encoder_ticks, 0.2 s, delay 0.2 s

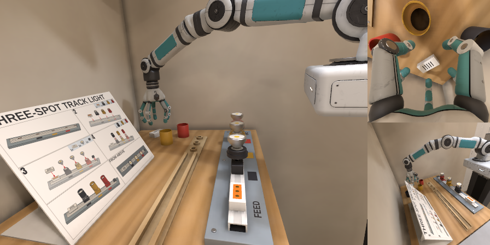R joints 14 71 43 0 66 -2, 774 -172 101, 0 0 -100, 98 -21 0, 98, tips 0 -57 146, 54 -18 147, 33 46 147, -33 46 147, -54 -18 147. Torso joints 760. Base. Camera 213 616 318, 45 -86 -25, -89 -45 -8
2203,2858,2536,2049,2797,2030,98,0,-57,146,54,-18,147,33,46,147,-33,46,147,-54,-18,147,760,0,0,2048

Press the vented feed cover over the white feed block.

2203,2849,2549,2049,2791,2031,98,0,-57,146,55,-18,147,34,46,147,-34,46,147,-54,-18,147,760,40,-46,2048
